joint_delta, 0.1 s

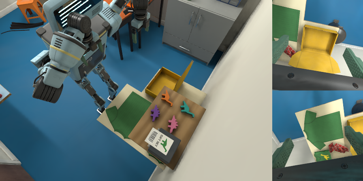R joints 141 24 -64 106 -47 114 -79, 286 -88 1309, 0 0 -100, 3 100 0, 103. L joints -8 141 62 104 -43 96 -125, 380 207 1277, 0 0 -100, 0 100 0, 110. Torso joints 459. Base. Camera 801 -372 1936, -30 35 -89, 80 60 -3

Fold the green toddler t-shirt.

R533530449527516458538495 L501500501500500501500500
